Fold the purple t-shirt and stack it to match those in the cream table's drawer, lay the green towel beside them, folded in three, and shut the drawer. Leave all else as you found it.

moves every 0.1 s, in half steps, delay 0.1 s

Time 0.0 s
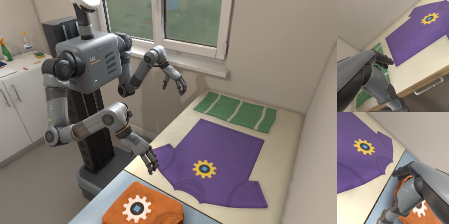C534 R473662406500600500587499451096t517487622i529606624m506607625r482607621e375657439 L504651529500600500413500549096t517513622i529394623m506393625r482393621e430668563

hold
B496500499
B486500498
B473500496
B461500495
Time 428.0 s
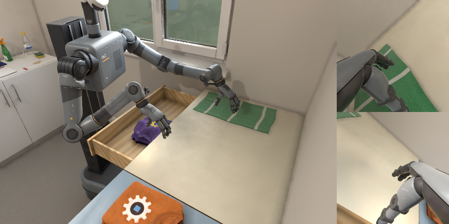C534 R485664460504600497585495447096t517487622i529606623m506607624r482607621e387662453 L581677520500600499419501559096t516513622i529397624m506393625r482393621e491637591

L520540487502490501500
L513536491
L505530496
L502516501
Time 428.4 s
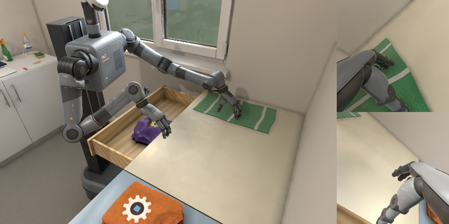C534 R485664460504600497585495447096t517487622i529606623m506607624r482607621e387662453 L585685517499600500415499553096t516513622i529397624m506393625r482393621e492636583

hold
L500500500
hold
hold
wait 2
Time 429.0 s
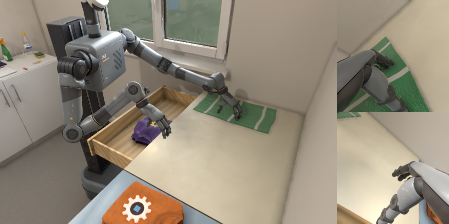C534 R485664460504600497585495447096t517487622i529606623m506607624r482607621e387662453 L585687518500600500415500553096t516513622i529397624m506393625r482393621e492637582

L499502502499498497500
L499504502498498496500
L499506502
L500506500499500497500
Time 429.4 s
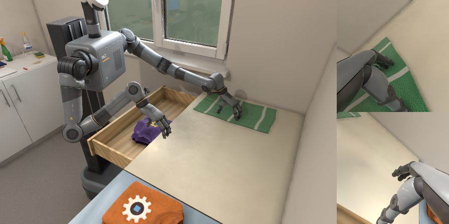C534 R485664460504600497585495447096t517487622i529606623m506607624r482607621e387662453 L585687518501600499415502552096t516513622i529397624m506393625r482393621e491638583

hold
L498504499
L500506500
Lm500500499
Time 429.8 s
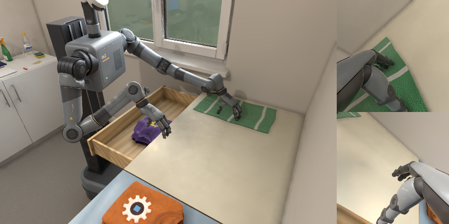C534 R485664460504600497585495447096t517487622i529606623m506607624r482607621e387662453 L585688518503600499415503552096t516513622i529397624m506393625r482393621e491638583

Lt501499500
hold
Li500495498
hold
Li501494498
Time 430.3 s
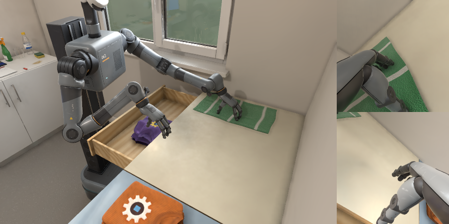C534 R485664460504600497585495447096t517487622i529606623m506607624r482607621e387662453 L585688518503600499415503552096t517513621i529396624m506393624r482393621e491638583

Lt501499501m500501501
hold
Lt501498500i500501500
hold
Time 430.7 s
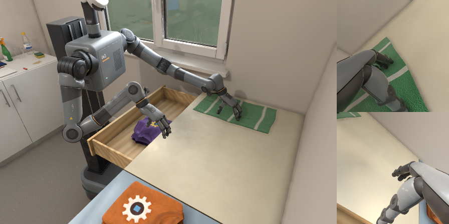C534 R485664460504600497585495447096t517487622i529606623m506607624r482607621e387662453 L585688518503600499415503552096t517513622i529391622m506393625r482393621e491638583

hold
Lt501498500
Lt501497501
Lt501497501i500496498
Lt501496501i501495498
Lt501495501
Li501494498
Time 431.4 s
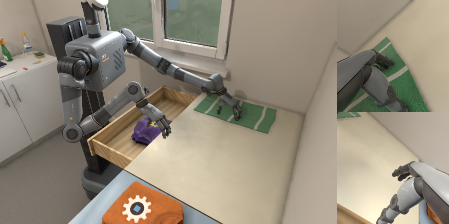C534 R485664460504600497585495447096t517487622i529606623m506607624r482607621e387662453 L585688518503600499415503552096t518511622i529397624m506393625r482393621e491638583

Lt501498501i500497499
Lt500499500
Li500501500
hold
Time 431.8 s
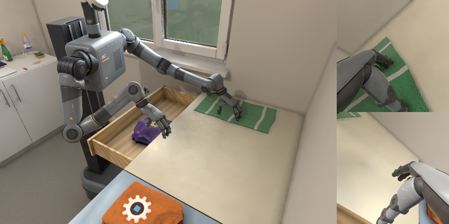C534 R485664460504600497585495447096t517487622i529606623m506607624r482607621e387662453 L585688518503600499415503552096t518509622i529393623m506393625r482393621e491638583

hold
hold
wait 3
L496504495t500498501
L491504487
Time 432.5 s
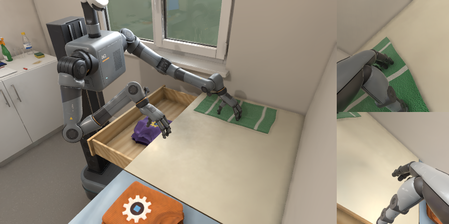C534 R485664460504600497585495447096t517487622i529606623m506607624r482607621e387662453 L585688518503600499415503552096t518509622i529394623m506393625r482393621e491638583

L485506479
L481506471t501499500
L480506468t501500500
L480506468
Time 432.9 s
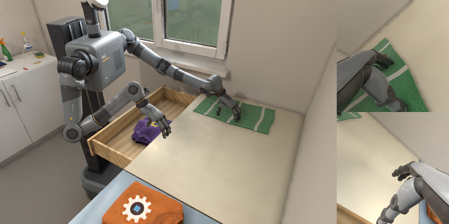C534 R485664460504600497585495447096t517487622i529606623m506607624r482607621e387662453 L583688514503600499415503552096t517508622i529394623m506393625r482393621e490639582

L480504468m500500499
L480506468t502499500
L479506470
L480504468m500501500
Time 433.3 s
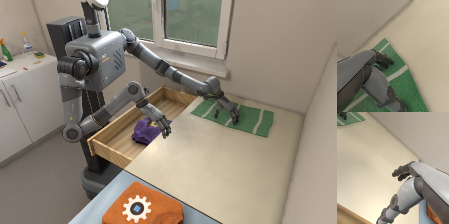C534 R485664460504600497585495447096t517487622i529606623m506607624r482607621e387662453 L579688507503600499415503552096t517509622i529394623m506393624r482393621e489640579

L480504468t502498501m500501501
L480504468
L480506468
L482506469t502499500
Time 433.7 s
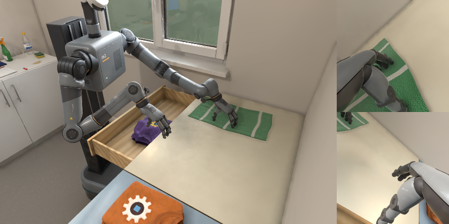C534 R485664460504600497585495447096t517487622i529606623m506607624r482607621e387662453 L574688500502600499415503552096t517509622i529394623m506393624r482393621e488641576

L479506470
L480506468
L480504468t501499501
L480506468
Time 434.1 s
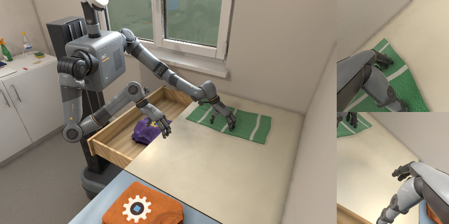C534 R485664460504600497585495447096t517487622i529606623m506607624r482607621e387662453 L571688494503600499415503552096t518509622i529394623m506393624r482393621e487641572

L479506470
L479506470t501499500
L480506468
L482506469
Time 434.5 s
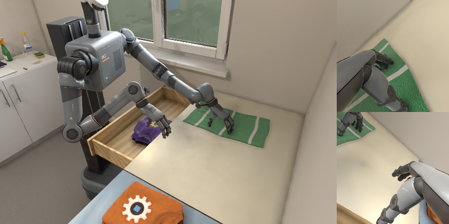C534 R485664460504600497585495447096t517487622i529606623m506607624r482607621e387662453 L566688487502600499415503553096t518509622i529394623m506393624r482393621e486642568

L481506471
L483504475
L488504481
L491506487
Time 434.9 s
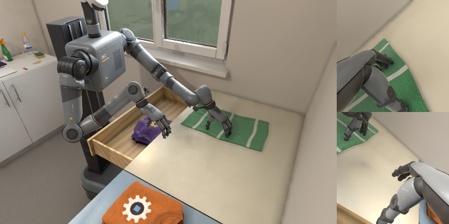C534 R485664460504600497585495447096t517487622i529606623m506607624r482607621e387662453 L563688481502600499415503553096t518509622i529394623m506393624r482393621e484641565

L494506494
hold
L498506499m500501501
hold
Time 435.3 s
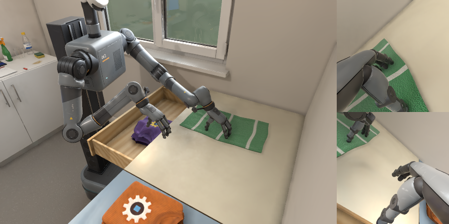C534 R485664460504600497585495447096t517487622i529606623m506607624r482607621e387662453 L561688479502600499415503553096t518509622i529394623m506393625r482393621e484641564

hold
hold
hold
hold
Lt500499500
hold
Lm500500499
Lt501498501
hold
hold
Lt501499500
Lm500501501
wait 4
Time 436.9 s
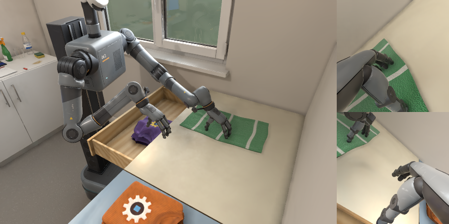C534 R485664460504600497585495447096t517487622i529606623m506607624r482607621e387662453 L561688479503600499415503552096t517509622i529394623m506393625r482393621e484641563

Lt501498501
hold
hold
Lt501499500
hold
Lm500501500
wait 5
R516502505t500505502i499494502m500496501r500498500 L500492500t500492503i499506501m500503500r500503500e508494510
R533504511502498501500t500511502i499487502m500491501r501492500 L501480503t499484503i499513502m500508500r501508500e517488518
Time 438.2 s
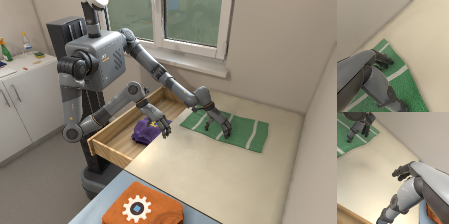C534 R485664460504600497585495447096t517487622i529606623m506607624r482607621e387662453 L561688479502600499415503552096t517509622i529394623m506393625r482393621e484641563

R550504518502496501500t500514501i498484501m500487500r501488500 L504472512t499483501i498516501m500512500r501512500e516492524
R562504523502494501500t500511500m500489500r501488500 L505468522t499490499i499514500m500512500r501510499e508500524
R566504523502494501500t500510500i499491500m500489500r501488500 L507470530500502500500t500494499i499512500m500512500r501510499e501506524
R566506523502494501500t500511500i499490500m500488500r501488500 L510476537500506500500i499505500m500512500r501511500e500506526
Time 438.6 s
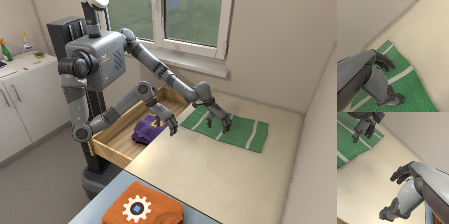C534 R497665464503600498587497450072t517502624i527589625m506594625r483594621e397663453 L562682482503600499415503553066t517492624i527412624m506406625r483405621e487640568

R564506522502494501500t500511500i500495500m500488500r501488500 L510484544501506503500t500495500i499506500m500512500r501512500
R565506525502494501500t500504500i500496500m500495500r500495500 L512486548501506503500t500493500m500501500r501509500
R565506525500494500500t500503500i500497500m500495500r500495500 L510490551501506503500t501478497i499513499m500503499r501506500
R565506525500494500500m500499500 L512490552502506501500t500499500i500502500m500503500
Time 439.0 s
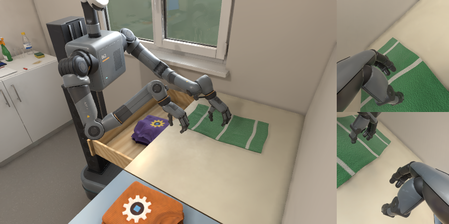C534 R511667469501600499589499454053t517512624i527582625m506582625r484582621e411661455 L564678492502600499418502556052t517486624i527419624m506416625r484418621e487641575

R563508524502496501500t500512499i499492499m500496499 L513494554502506501500t501491499i499507500m500508500
R562510525502496501500t499500500i500499500m500499500 L513496554501506503500t500510501i500495500m500503500
R561512527500496500500t500499500i500501500 L512498552501506503500i500497500
R560516529501496498500 L512500552m500499500
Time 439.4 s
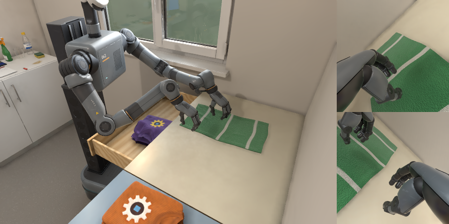C534 R525669475499600500590501457044t517517624i526577625m506579624r484580621e423658458 L567677504500600499420501560041t517480623i526424624m506422624r484420621e487642584

R558518532501496498500t500498500e543480506 L511502554500506500500
R555520533501496498500e545472493 L511506554500508500500
R556522531501496498500e543468492 L509508549500506500500
R554524530501496498500e544466495 L509514546500506500500
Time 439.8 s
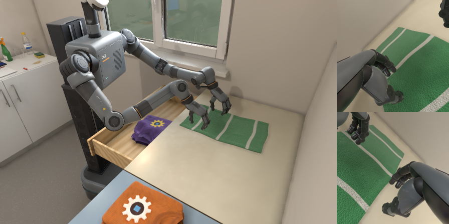C534 R538673482499600500592501460049t517514624i526579625m506580625r484580621e433653460 L569678516501600500423501564049t517486623i526421624m506421624r484420621e487643592

R548528528501496498500e536474504 L509518541500506500500
R542534524501496498500e530476505 L509524539501504503500
R530536519e523478501 L506528528
R520536510e513488501 L504530517500502500500
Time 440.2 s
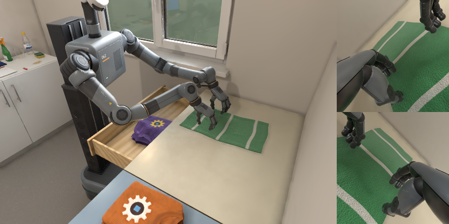C534 R548679488499600500593501463049t517514624i526579625m506580625r484580621e442646460 L571682525500600500425500567049t517486623i526421624m506421624r484420621e485643598

R511534505e504496500 L500528507
R503526502e502498497 L501520503
R500514500 L500510500
hold
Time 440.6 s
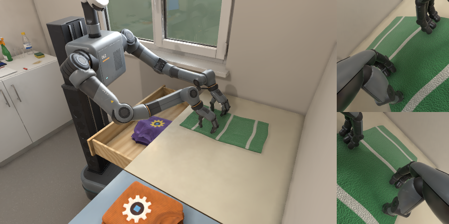C534 R550686489500600500593500463049t517514624i526579625m506580625r484580621e444644460 L571687526500600500426500567049t517486623i526421624m506421624r484420621e484644598

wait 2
Lt499500500
R500502500 L500502500i500499500
R500506500 L500504500
R500508500 L500506500i500499501m500499501
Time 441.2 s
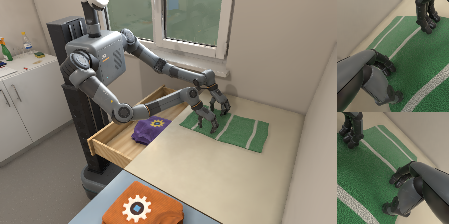C534 R550686489500600500593500463049t517514624i526579625m506580625r484580621e444644460 L571687526500600500426500567049t517486623i526421624m506421624r484420621e484644598

R500508500 L500506500
L500508500
R500508500i500501500
Lm500499500
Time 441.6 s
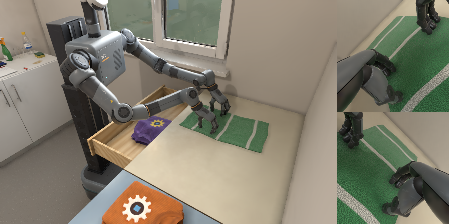C534 R550687489500600500593500463049t517514624i526579625m506580624r484580621e444644460 L571688526501600499426501567049t516486623i526421625m506421625r484420621e484644598

hold
Li500499499
hold
Rt500503500i500497500m500497500r500497500 Lt500497500i500503499m500502500r500503500
R500508500498500499500t500505500i500495500m500495500r500495500 L500508500t500495500i500505500m500505500r500505500
L500508500500500500500
Rt500505500i500495500m500495500r500495500 L499510502t500495500i500504500m500505500r500505500
Rt500505500i500495500m500495500r500495500 Lt501496500i500504500m500505500r500505500
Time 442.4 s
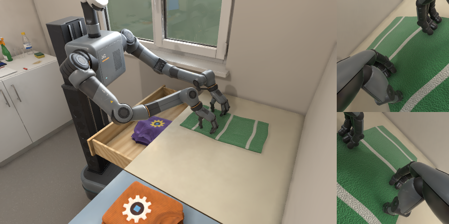C534 R550687489501600499593498463043t516516624i526576625m506576624r485576621e444645460 L571688526501600499426501567043t516484623i526424624m506424624r485424621e484644598

Ri500495500m500495500r500495500 Lt501496500i500504500m500505500r500505500
Rt500505500i499495500m500495500r500495500 Lt501496500i500504500m500505500r500505500
R499510497t501505500i499495500m500495500r500495500 Lt501495500i500504500m500505500r500505500
Rt501506500i499495500m500495500r500495500 Li500504500m500505500r500505500
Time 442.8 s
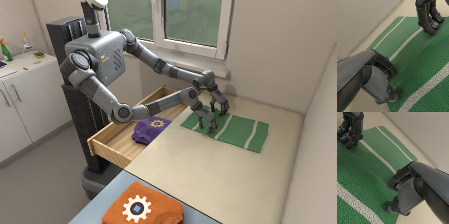C534 R550687490501600500593499463035t516519624i526570625m506571624r485570621e444645460 L571688526501600499426502567036t516481624i526428624m506430624r485430621e484645598

Rt501506500i499494500m500495500r500495500 Lt500495500i500504500m500505500r500505500
Rt500506500i499494500m500495500r500495500 L502510501t500495500i500504500m500505500r500505500
Rt500507500i499494500m500495500r500495500 Lt500495500i500504500m500505500r500505500
Rt500507500i499493500m500495500r500495500 Lt501494500i500504500m500505500r500505500
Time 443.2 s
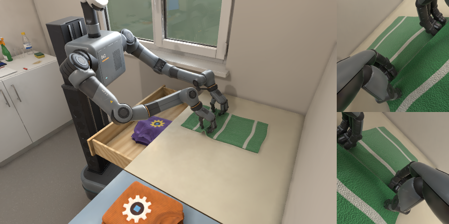C534 R550687490501600500593499463025t517524624i525564625m506565625r486564621e444645460 L571688526501600499426502567028t516478624i525432624m506435624r486436621e484645598

Rt500507500i499493500m500495500r500495500 Lt501494500i500504500m500505500r500505500
Rt501508499i499493499m500495500r500495500 Lt501494500i500505500m500505500r500505500
Rt501508499i499492499m500495500r500495500 Lt500494500i500505500m500505500r500505500
R500510496t501508499i499492499m500495500r500495500 Lt500494500i500505500m500505500r500505500
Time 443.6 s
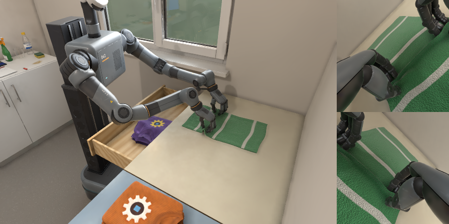C534 R550687490501600500593499463012t516530624i524557625m506560625r486558621e444645460 L571688526501600499426502567018t517472624i525436625m506440625r486442621e484644598

Rm500495500r500494500 Lt500494500i500505500m500505500r500505500
Rt500506500i499493499m500494500r501494500 Lt500494500i499505500m500506500r500505500
R499510497t500502499m500494499r501494500 Lt500493500i499506500m500506500r500506500
Rm500493499 Lt500493499i499506499m500506499
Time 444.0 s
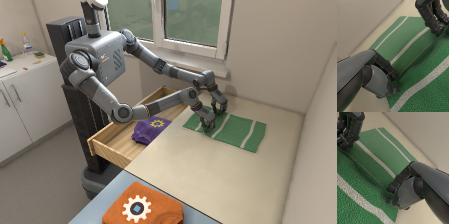C534 R550687490502600500593498463004t517533624i524553626m506555625r487551621e444645460 L571687525501600499426502567008t516467624i525441625m506445625r487448621e484644598

R499510497499500502500t502519494i499489496m500494497 Lt501497499i499507499m500502499
Rt504534487i499483492m500491495 Li499508499
R498510496t506545478i498476488m500488493 Lt502487497i499506498m500505498
Rm500488493 Lt503472490i499513494m500509496
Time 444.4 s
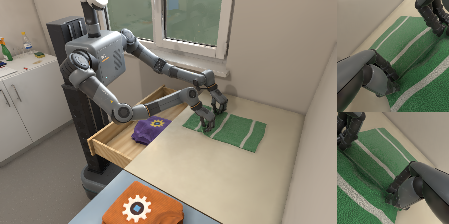C534 R550687490502600500593498464002t517533624i524550625m506553625r487547621e444645460 L571687525501600499426502567005t516467625i524445626m506446626r487452621e484644598

Lt506459481i498520489m500514493
Rt506542478i498475487m500486493 Lt507456477i498522487m500515492
hold
R500510496 Lm500516492
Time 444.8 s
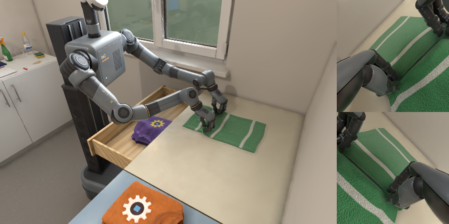C534 R550686490502600500593498464001t517535624i524551625m506554626r487547621e444645460 L571687525501600499426502567001t516463624i524445625m506446626r487452621e484645598

R502502497 L502504501502498501500i498524488
R504492498501498503500 L501494498503496502500
R506476499m500486492 L500478496502496501500
R505462496500496500500 L498462492498496499500
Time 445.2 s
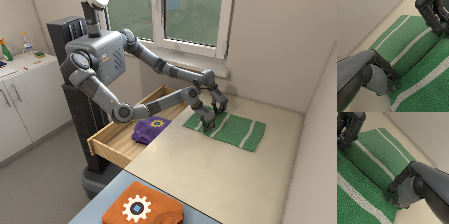C534 R551685490500600500593500464000t516536624i524551625m506554626r487547621e444644460 L571686525500600500425500566001t516463624i524445625m506446626r487452621e484644598

R503454495498496499500 L498454492496498495500
R502454494498496496500 L498456492495498492500
R503456492498496496500 L499458494494498494500
R504458490498496496500 L499458494494498494500
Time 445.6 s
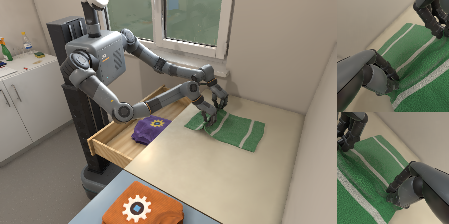C534 R551676488502600499594497467000t516536624i524551625m506554626r487547621e445642458 L571677523504600497423505564001t516463624i524445625m506445627r487452621e484644599

R504458490499496494500 L500458493494498494500
R501458491499496494500 L497458493495498492500
R501458491499496497500 L497458493494498491500
R503456492499496497500 L497458493493498493500
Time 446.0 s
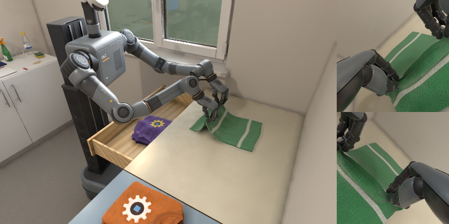C534 R552667486506600498595494470000t516536624i524551625m506554626r487547621e446641456 L571668522510599493423512563001t516463624i524445625m506445627r487452621e484644600

R503460492498496496500 L499462494494500494500
R502468494498498496500e502488485 L500468496496500495500
R502476494499498497500 L500476496498498496500
R500484496 L498484496497498498500
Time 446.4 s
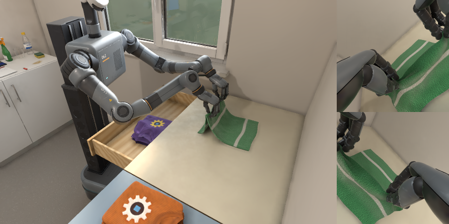C534 R553659485508600497596491472000t516536624i524551625m506554626r487547621e447638453 L571660521514598489423518561001t516462624i524445625m506445627r487452621e484643601

R500492500 L498490496498500499500
R500496500
L500500500
R500500500
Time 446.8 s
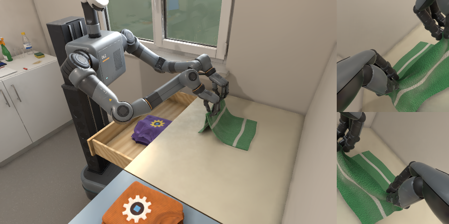C534 R553657484509600497596491472000t516536624i524551625m506554626r487547621e447637453 L571658520515598488423519561001t516462624i524445625m506445627r487452621e485643600

hold
hold
hold
hold
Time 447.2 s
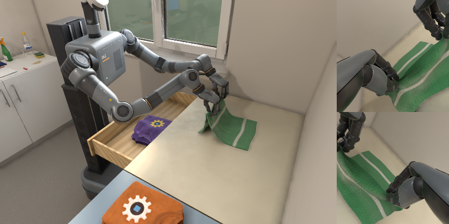C534 R553657484509600497596491472000t516536624i524551625m506554626r487547621e447637453 L571658520515598488423519561001t516462624i524445625m506445627r487452621e485643600

hold
hold
hold
hold
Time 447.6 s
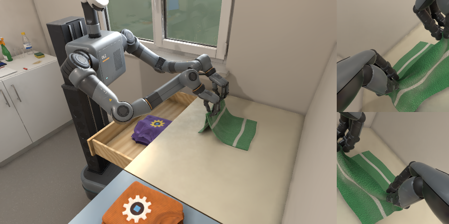C534 R553657484509600497596491472000t516536624i524551625m506554626r487547621e447637453 L571658520515598488423519561001t516462624i524445625m506445627r487452621e484643600

hold
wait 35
R498488496499498497500 L497488498498498496500
R495472490499496494500 L492474495495496492500
R492458483498494492500 L485458490492494490500
